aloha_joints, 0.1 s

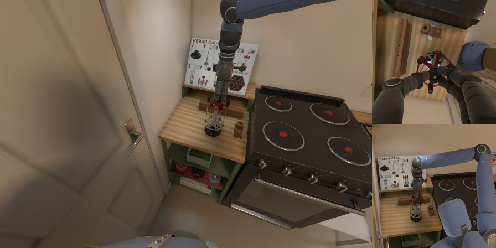R joints 124 23 -119 104 -69 28 -10, 743 -69 254, -1 -1 -100, -100 3 1, 18, tips 0 -21 176, 15 17 178, -15 21 178. Torso joints 658. Base. Camera 136 7 656, 69 10 -71, 15 -99 0
[2.172, 0.395, -2.078, 1.818, -1.202, 0.481, -0.172, 0.12, 0.000, -0.021, 0.176, 0.015, 0.017, 0.178, -0.015, 0.021, 0.178, 0.658, 0.000, 0.000, 0.000]

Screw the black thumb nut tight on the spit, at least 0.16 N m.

[2.142, 0.412, -2.034, 1.815, -1.239, 0.456, 0.249, 0.02, 0.000, -0.005, 0.169, 0.015, 0.000, 0.171, -0.015, 0.003, 0.172, 0.658, 0.000, 0.000, 0.000]
